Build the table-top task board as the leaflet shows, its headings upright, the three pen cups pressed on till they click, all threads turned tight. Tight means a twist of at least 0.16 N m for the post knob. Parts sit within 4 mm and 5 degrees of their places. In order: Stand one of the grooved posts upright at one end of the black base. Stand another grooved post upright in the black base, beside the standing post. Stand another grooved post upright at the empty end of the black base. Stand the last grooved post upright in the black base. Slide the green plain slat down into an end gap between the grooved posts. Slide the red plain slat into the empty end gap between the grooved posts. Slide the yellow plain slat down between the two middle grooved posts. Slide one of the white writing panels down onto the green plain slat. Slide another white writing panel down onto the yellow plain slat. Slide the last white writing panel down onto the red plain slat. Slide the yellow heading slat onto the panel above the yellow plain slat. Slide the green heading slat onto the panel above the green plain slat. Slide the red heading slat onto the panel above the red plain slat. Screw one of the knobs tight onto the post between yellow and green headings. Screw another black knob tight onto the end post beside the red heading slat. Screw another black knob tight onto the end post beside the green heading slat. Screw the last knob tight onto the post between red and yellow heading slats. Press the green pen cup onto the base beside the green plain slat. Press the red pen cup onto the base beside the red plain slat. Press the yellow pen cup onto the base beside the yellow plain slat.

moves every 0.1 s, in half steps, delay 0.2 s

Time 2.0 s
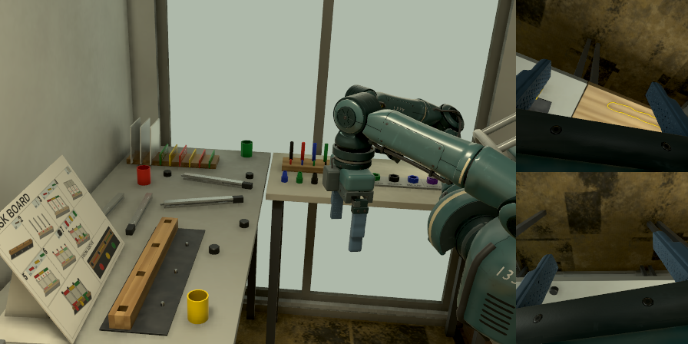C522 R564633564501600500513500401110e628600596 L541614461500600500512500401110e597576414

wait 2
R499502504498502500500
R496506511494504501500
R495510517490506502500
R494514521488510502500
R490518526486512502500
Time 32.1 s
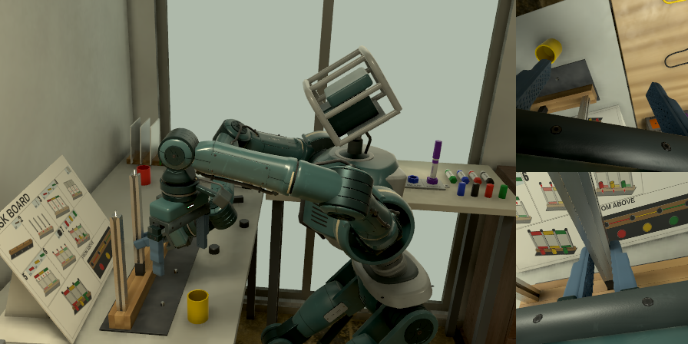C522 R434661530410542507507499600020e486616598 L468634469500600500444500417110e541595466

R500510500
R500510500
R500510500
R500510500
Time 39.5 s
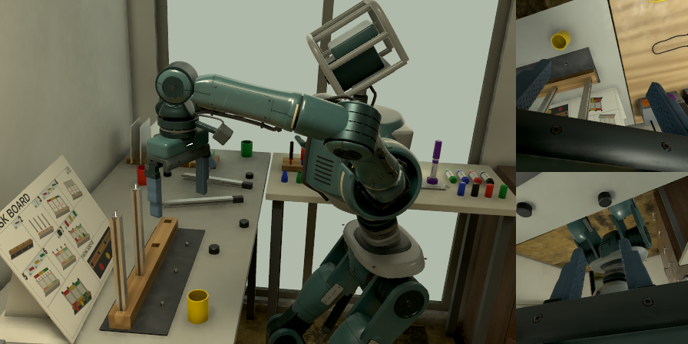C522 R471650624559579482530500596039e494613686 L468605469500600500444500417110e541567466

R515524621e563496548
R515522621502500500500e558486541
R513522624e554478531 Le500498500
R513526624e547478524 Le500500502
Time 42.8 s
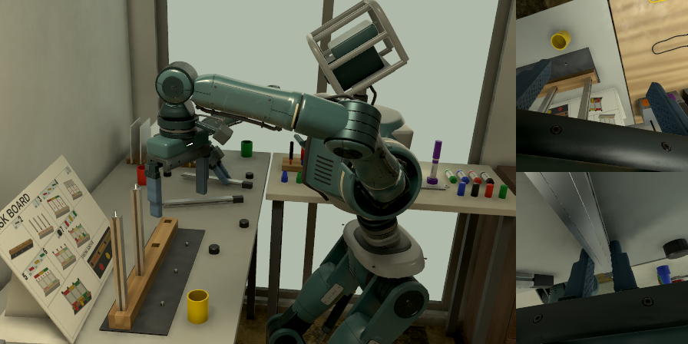C522 R480688693560578483528499596020e517614702 L468605469500600500444500417110e541566466

R462444411503498528500
R454454400504496546500
R450458397506496558500
R448460397507496564500
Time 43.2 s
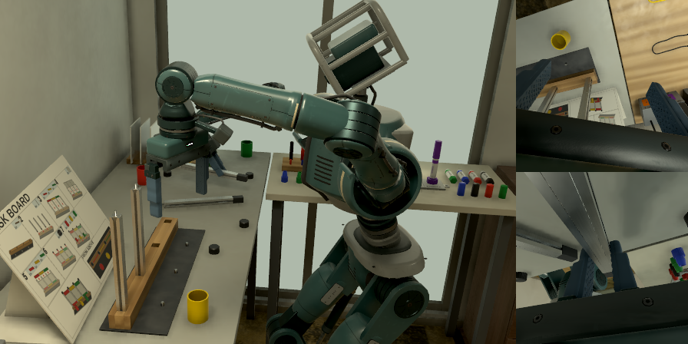C522 R475676679551585485527501596020e519611703 L468605469500600500444500417110e541566466

R447460395507494566500
R447462395509494565500e489484494
R447462393509494565500e471478485
R449460393511492565500
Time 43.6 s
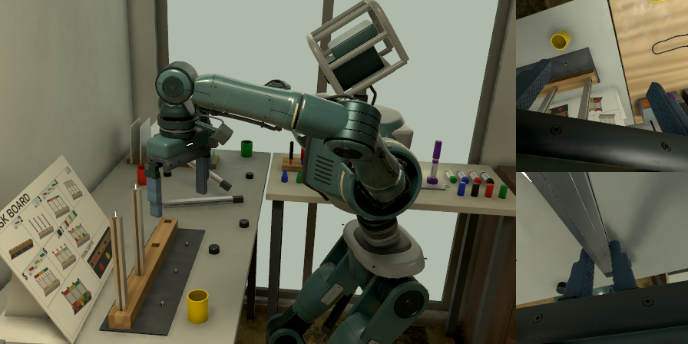C522 R463667657507599492521507597020e521610704 L468605469500600500444500417110e541566466

R451462395513494565500
R451462391513494565500
R455466390515494562500
R459472389514496558500e398478402
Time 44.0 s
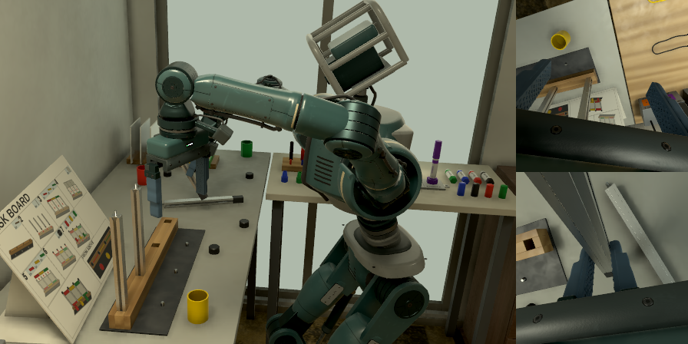C522 R452658633458591500513506599020e511605699 L468605469500600500444500417110e541566466

R465484392510498545500e406482392
R473498403505498528500
R485518436
R495526468
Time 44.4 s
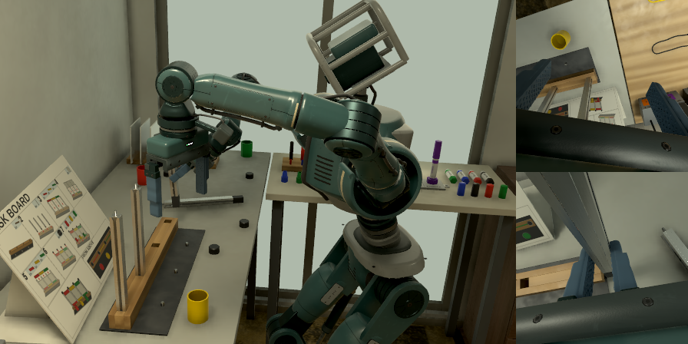C522 R443653609425566506508500600020e490600679 L468605469500600500444500417110e541566466

R498518490
R500506498500500502500
hold
hold
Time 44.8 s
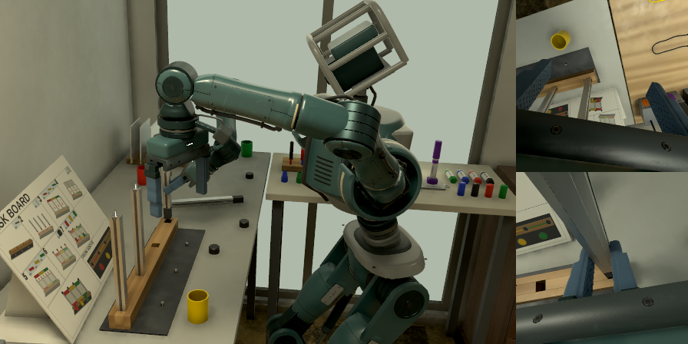C522 R440657599422562506507499600020e483602669 L468605469500600500444500417110e541567466

hold
hold
R500498502
hold
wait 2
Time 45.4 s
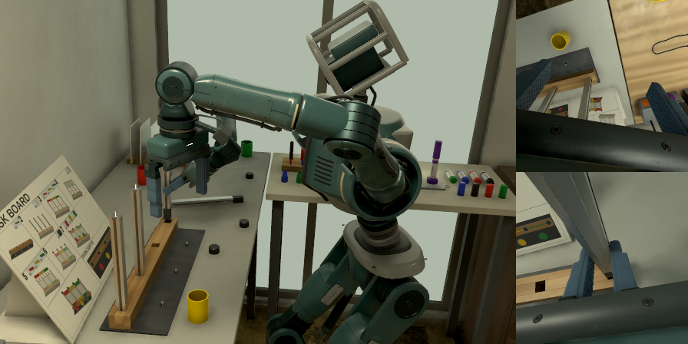C522 R440657599421562506507499600020e483602668 L468605469500600500444500417110e541567466

R500502500
R500506500
R500510500
R500512500
R500510500
R502510500
